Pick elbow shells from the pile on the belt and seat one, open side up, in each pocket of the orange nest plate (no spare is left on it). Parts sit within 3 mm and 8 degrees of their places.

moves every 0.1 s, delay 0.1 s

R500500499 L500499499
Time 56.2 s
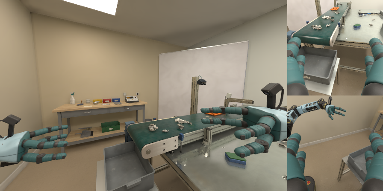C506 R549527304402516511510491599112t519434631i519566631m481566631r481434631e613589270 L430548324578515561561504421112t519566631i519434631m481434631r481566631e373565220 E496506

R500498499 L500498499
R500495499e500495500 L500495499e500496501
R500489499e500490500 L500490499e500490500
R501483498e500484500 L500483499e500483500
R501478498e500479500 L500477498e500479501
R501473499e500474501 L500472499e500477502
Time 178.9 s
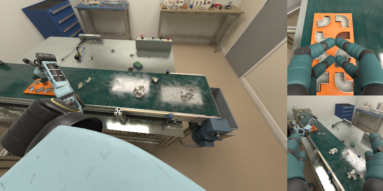C555 R587504269425516564563491577112t519434631i519566631m481566631r481434631e621566205 L331613362427568507510500599000t519507630i519494630m481493631r481508631e418593300 E530555

B497509500
B497509501
B497508501
B498507500
B498506500
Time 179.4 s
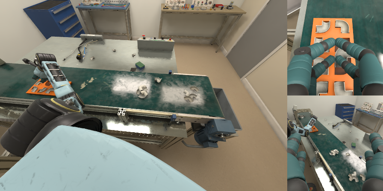C555 R587504269425516564563491577112t519434631i519566631m481566631r481434631e621566205 L331613362427568507510500599000t519507630i519494630m481493631r481508631e418593300 E530555

B498505500
B499504500
B500503500
hold
B499501500
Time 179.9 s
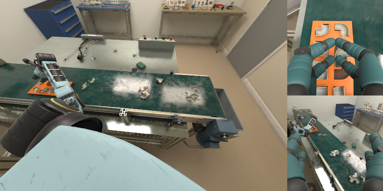C555 R587504269425516564563491577112t519434631i519566631m481566631r481434631e621566205 L331613362427568507510500599000t519507630i519494630m481493631r481508631e418593300 E530555

B499502500
B498504500
B498506500
B498508500
B497509500
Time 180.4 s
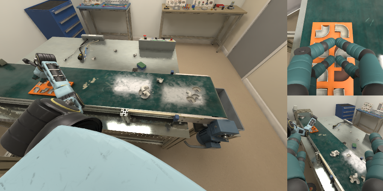C555 R587504269425516564563491577112t519434631i519566631m481566631r481434631e620566205 L331613362427567507510500599000t519507630i519494630m481493631r481508631e417593300 E530555

B497510500
B497510500
B497509500
B497507500
B498506500
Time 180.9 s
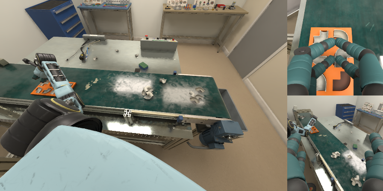C555 R587504269425516564563491577112t519434631i519566631m481566631r481434631e621566205 L331613362427568507510501599000t519507630i519494630m481493631r481508631e418593300 E530555

B499505500
B499503500
hold
hold
hold
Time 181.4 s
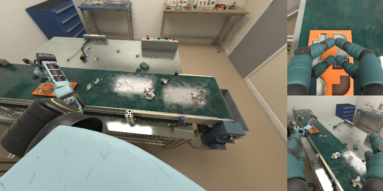C555 R587504269425516564563491577112t519434631i519566631m481566631r481434631e621566205 L331613362427568507510501599000t519507630i519494630m481493631r481508631e418593300 E530555

hold
hold
L500504499
L500509498500501500500
L500514498
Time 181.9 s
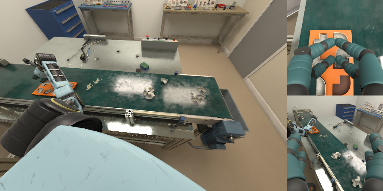C555 R587504269425516564563491577112t519434631i519566631m481566631r481434631e621566205 L331613362427568507510500599000t519507630i519494630m481493631r481508631e418593300 E530555

L500517498500502500500
L500520498500502500500
L500522498500502500500
L500520498
L500517499
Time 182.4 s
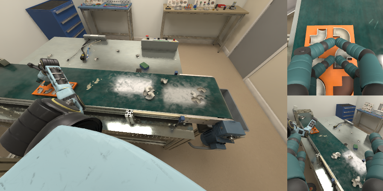C555 R587504269425516564563491577112t519434631i519566631m481566631r481434631e621566205 L331620362427568509512501599000t519507630i519494630m481493631r481508631e419595298 E530555

L500513499
L500509499
L500505499
hold
hold
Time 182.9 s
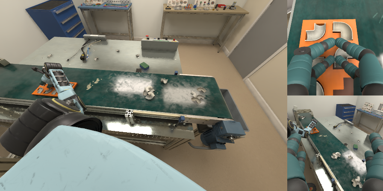C555 R587504269425516564563491577112t519434631i519566631m481566631r481434631e621566205 L331626362427568509513501599000t519507630i519494630m481493631r481507631e419596298 E530555

L500500499
hold
hold
L500499499
L500496499t500501500i500499500m500500499r500500499
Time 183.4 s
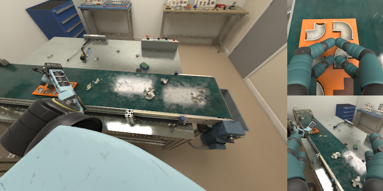C555 R587504269425516564563491577112t519434631i519566631m481566631r481434631e621566205 L331627362427568509513501599000t519507630i519494630m481493631r481507631e419596298 E530555

L500487499500501500500t500508501i500492501m500493500r500507500
L504476499500504500500t500513501i500487501m500487501r500513501
L518466499500509500500t500513501i500487501m500487501r500512501
L537463499500515500500t500508500e515520484
L556470499500520500500m500496500r500504500e523528476
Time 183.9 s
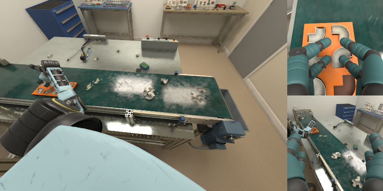C555 R587504269425516564563491577112t519434631i519566631m481566631r481434631e621566205 L333620362427568512517501599018t519518631i519484631m481483631r481517631e420597297 E530555

L571481499500523500500e528531470
L579491499500524499500e532530468
L582497499500525499500e532526467
L582499500499525499500e530522467
L582500500499525499500e528518468
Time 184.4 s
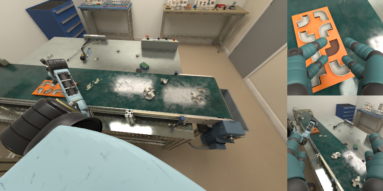C555 R587504269425516564563491577112t519434631i519566631m481566631r481434631e621566205 L361612363435567535547500588026t519521631i519479631m481479631r481521631e431609285 E530555

L582501500499525499500e526514470
L583501501500525499500e524511471
L583501502500525498500e521508474
L583500503500525498500e518506477
L583501504499525498500e516504482
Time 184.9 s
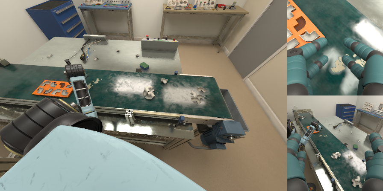C555 R587504269425516564563491577112t519434631i519566631m481566631r481434631e620566205 L396612364451568555575501566026t519521631i519479631m481479631r481521631e442615272 E530555

L583501506499526499500e515503486
L583501508499526499500e513502491
L583500508500526499500e512501495
L583500507500526499500e511501497
L583500504500526499500e510500499
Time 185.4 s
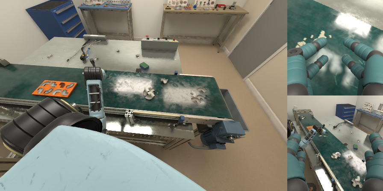C555 R587504269425516564563491577112t519434631i519566631m481566631r481434631e620566205 L431612367474569568594501535026t519521631i519479631m481479631r481521631e448616266 E530555

L583500501499526499500e510500501
L583501498499525499500e511499502
L583501495499525499500e511499503
L583500493499526498500e512499505
L583500492499526499500e513499508
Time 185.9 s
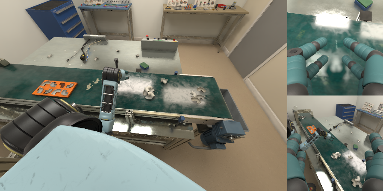C555 R587504269425516564563491577112t519434631i519566631m481566631r481434631e620566205 L466612368499569572600501500026t519521631i519479631m481479631r481521631e453617266 E530555

L583500492499526499500e514499511
L583500493500526499500
L583501494500526499500
L583501496500526499500
L583500497499526499500
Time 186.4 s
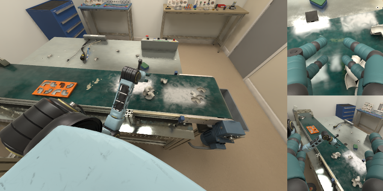C555 R586504269425516564563491577112t519434631i519566631m481566631r481434631e620566205 L502612365525570567593501465026t519521631i519479631m481479631r481521631e459616271 E530555

L583500498499526499500
L583500498499526499500e526486530
L583500498500526499500
L582500499500526499500
L581500499500526499500
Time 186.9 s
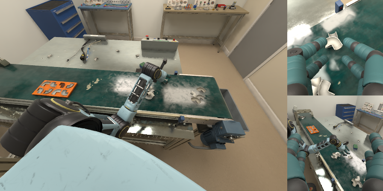C555 R586504269425516564563491577112t519434631i519566631m481566631r481434631e620566205 L538613364547571553575500433026t519521631i519479631m481479631r481521631e471611282 E530555

L580500499500525499500
L573499498500523499500
L564499498500520499500
L549499498500516499500
L534499498500511499500
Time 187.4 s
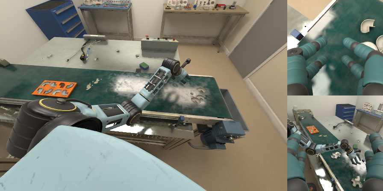C555 R586504269425516564563491577112t519434631i519566631m481566631r481434631e620566205 L568613363561571535550500413026t519521631i519479631m481479631r481521631e485598294 E530555

L518499498500507499500
L508499499
hold
L499500500500500500500
hold
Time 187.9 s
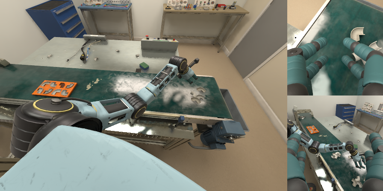C555 R586504269425516564563491577112t519434631i519566631m481566631r481434631e620566205 L580613363566571527538500408026t519521631i519479631m481479631r481521631e489592297 E530555

hold
B501496500
B505485500
B511472500
L504500498 B515461500
B515457500
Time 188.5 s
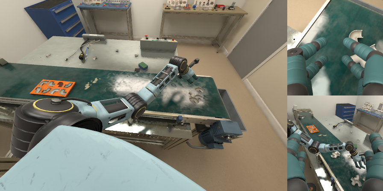C555 R586504269425517564563490577112t519434631i519566631m481566631r481434631e623566205 L581613363566570527538499408026t519521631i519479631m481479631r481521631e492592297 E530555

B514461501
B510472501
B505487500
hold
hold
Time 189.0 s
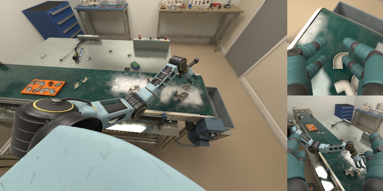C555 R585505269424515564563491577112t519434631i519566631m481566631r481434631e617565206 L578613363565571527539500408026t519521631i519479631m481479631r481521631e486593298 E530555

hold
hold
hold
hold
hold
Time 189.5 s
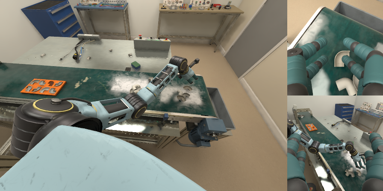C555 R586505269424516564563491577112t519434631i519566631m481566631r481434631e620566205 L580613363565571527538500408026t519521631i519479631m481479631r481521631e489592297 E530555

hold
hold
hold
hold
L499506499t500495500i500506500m500506500r500494500
